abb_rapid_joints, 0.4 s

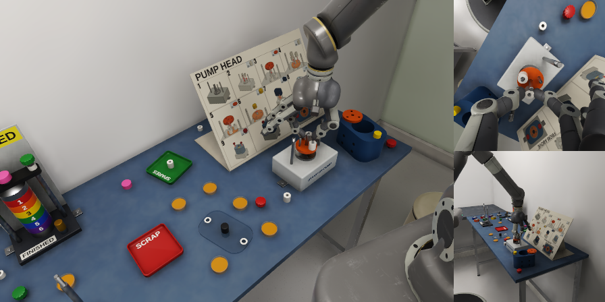R joints 34 34 26 112 -32 44 -58, 556 -100 123, 2 3 -100, 62 78 3, 12, tips 0 -19 175, 30 115 165, 0 17 177, -30 115 164. Torso joints 858. Base. Camera -13 329 703, 70 -23 -68, -37 -92 -7
MoveAbsJ [33.8,34.4,26.1,111.9,-32.4,43.8,-58.1], vmax, fine, tool0;
g_MoveTo 12.4;
Set_thumb [0.0,-19.0,175.1];
Set_index [30.3,115.2,164.6];
Set_middle [0.0,16.7,177.1];
Set_ring [-30.3,115.5,164.3];
Set_torso [857.7];
Set_base [0.0,0.0,0.0];

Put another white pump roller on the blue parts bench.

MoveAbsJ [37.1,29.0,29.4,112.8,-30.9,48.9,-65.5], vmax, fine, tool0;
g_MoveTo 0.0;
Set_thumb [0.0,-5.0,169.1];
Set_index [30.3,101.9,173.1];
Set_middle [0.0,-5.3,167.2];
Set_ring [-30.3,102.1,172.9];
Set_base [-0.2,0.0,0.0];
